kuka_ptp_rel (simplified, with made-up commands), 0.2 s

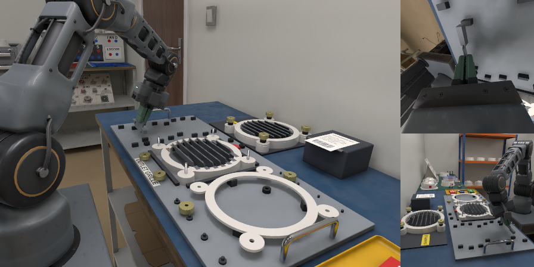R joints -41 31 88 16 79 -54, 363 332 866, -40 0 -92, 92 0 -40, 2. Torso joints 361. Base. Camera 132 -475 1129, 45 82 -35, 88 -47 3

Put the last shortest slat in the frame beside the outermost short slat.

PTP_REL {A1 0.19, A2 -2.42, A3 -0.34, A4 -0.67, A5 2.07, A6 3.88}
GRIP(0.0)
